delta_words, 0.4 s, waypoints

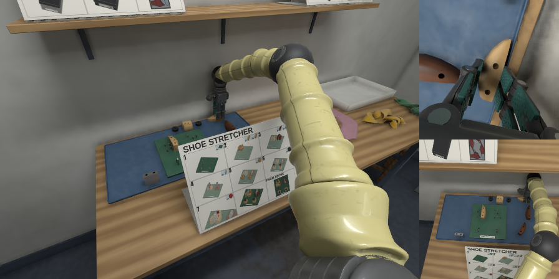R 54 594 958, 0 100 0, -35 0 94, 30. Base. Head -31 39. Camera 639, 0 63 77, 100 0 0

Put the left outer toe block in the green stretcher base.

R left 15 up 55 near 16 cw 5 close 29 B500500500
